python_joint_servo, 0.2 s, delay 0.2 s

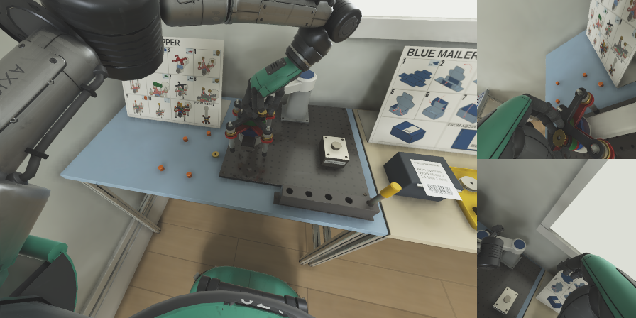R joints 117 45 -53 94 78 -114 42, 477 -213 498, 0 -1 -100, 100 0 0, 96, tips 15 -12 123, 21 106 124, 4 106 125, -13 107 122, -28 104 102. L joints 116 -2 -113 61 106 -115 161, 518 34 191, 0 0 -100, 28 -96 0, 28, tips 15 -26 124, 24 -68 126, 6 -68 125, -10 -40 66, -21 -39 60. Torso joints 231. Base. Head 11 45. Camera 139 16 481, 59 14 -80, 19 -98 -3
right.servo_j([2.043, 0.782, -0.931, 1.642, 1.355, -1.991, 0.738])
right.gripper.move(0.096)
right.move_thumb(0.015, -0.012, 0.123)
right.move_index(0.021, 0.106, 0.124)
right.move_middle(0.004, 0.106, 0.125)
right.move_ring(-0.013, 0.107, 0.122)
right.move_little(-0.028, 0.104, 0.102)
left.servo_j([2.018, -0.031, -1.972, 1.061, 1.844, -2.002, 2.810])
left.gripper.move(0.028)
left.move_thumb(0.015, -0.026, 0.124)
left.move_index(0.024, -0.068, 0.126)
left.move_middle(0.006, -0.068, 0.125)
left.move_ring(-0.010, -0.040, 0.066)
left.move_little(-0.021, -0.039, 0.060)
torso.move(0.231)
base.move(0.000, 0.000, 0.000)
head.move(0.194, 0.784)

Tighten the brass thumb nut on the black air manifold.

right.servo_j([2.042, 0.783, -0.931, 1.642, 1.356, -1.991, 0.737])
left.servo_j([2.048, -0.018, -1.991, 1.126, 1.825, -1.962, 2.741])
left.gripper.move(0.018)
left.move_thumb(0.015, -0.028, 0.124)
left.move_index(0.023, -0.058, 0.126)
left.move_middle(0.006, -0.063, 0.125)
left.move_little(-0.021, -0.039, 0.059)
